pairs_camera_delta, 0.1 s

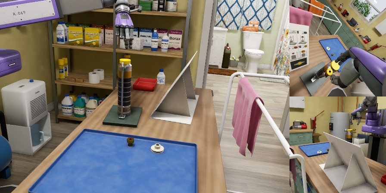R -76 -230 1129, -5 94 34, 23 34 -91, 41, tips 15 20 122, 24 76 123, 6 76 123, -9 31 78, -18 32 71. Base. Camera 503, 5 -94 -34

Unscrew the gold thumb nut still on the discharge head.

position x=+0 y=+3 z=+1 rotation rx=-0.2 ry=+2.2 rz=+0.8 grip=-4 thumb thumb_x=+1 thumb_y=+4 thumb_z=+0 index index_x=+0 index_y=-2 index_z=+0 middle middle_x=+0 middle_y=-2 middle_z=+0 ring ring_x=+0 ring_y=+0 ring_z=-2 little little_x=+1 little_y=+0 little_z=+1 | base forward=+0 left=+0 turn_left=+0.0
